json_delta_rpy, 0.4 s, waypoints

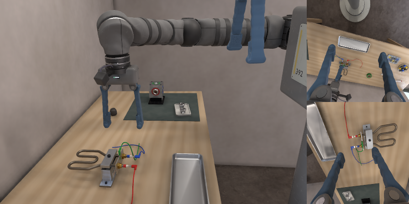R 613 22 1019, 1 0 -100, 100 -10 1, 80. L 322 111 1226, 0 0 -100, 0 100 0, 124. Camera 492 621 1322, 5 -92 -38, -100 -3 -5

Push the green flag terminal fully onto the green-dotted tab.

{"right": {"position": {"x": -32.1, "y": -15.2, "z": 38.4}, "rotation": {"roll": -0.1, "pitch": 0.4, "yaw": 0.0}}, "left": {"position": {"x": 0.0, "y": -0.1, "z": 0.0}}}
